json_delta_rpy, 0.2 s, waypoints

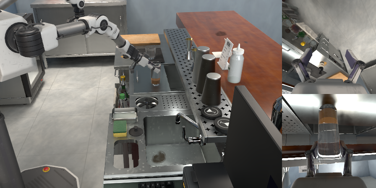R 816 -291 917, 64 -45 -62, 57 82 0, 60. L 680 248 1051, 0 0 -100, 0 100 0, 96. Camera -431 -1330 1666, 63 59 -50, 68 -74 -2

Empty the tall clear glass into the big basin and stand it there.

{"right": {"position": {"x": -0.1, "y": -0.3, "z": -0.2}, "rotation": {"roll": -0.1, "pitch": 0.2, "yaw": 0.0}, "grip": 0.52}, "left": {"position": {"x": 0.1, "y": -0.2, "z": 0.0}, "rotation": {"roll": 0.0, "pitch": -0.1, "yaw": 0.0}}}
